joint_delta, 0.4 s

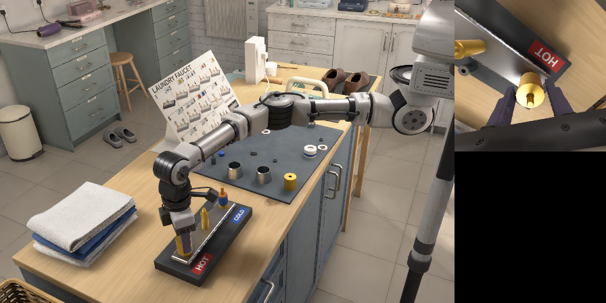R joints -25 93 -92 57 -86 91 -150, 632 535 91, 0 -1 -100, -80 60 -1, 47. Torso joints 676. Base. Camera 106 1108 838, 46 -70 -54, -85 -52 -5

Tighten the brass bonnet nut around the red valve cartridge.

R502500500505499497503453 B500500500
